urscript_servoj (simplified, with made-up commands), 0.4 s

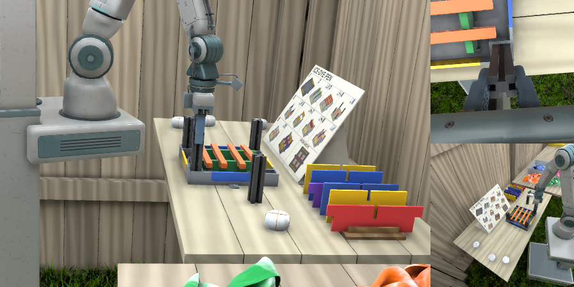R joints 21 18 -32 140 22 27 -51, 262 -247 123, -1 0 -100, -36 -93 0, 28. Torso joints 544. Base. Camera -481 -1554 544, 50 82 -28, 86 -50 8
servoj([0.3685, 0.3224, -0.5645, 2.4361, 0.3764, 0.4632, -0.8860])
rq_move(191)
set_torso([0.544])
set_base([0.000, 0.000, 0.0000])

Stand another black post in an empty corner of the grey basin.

servoj([0.4148, 0.3620, -0.5161, 2.4431, 0.4317, 0.4186, -0.9370])
rq_move(255)
set_base([0.000, 0.000, -0.0002])
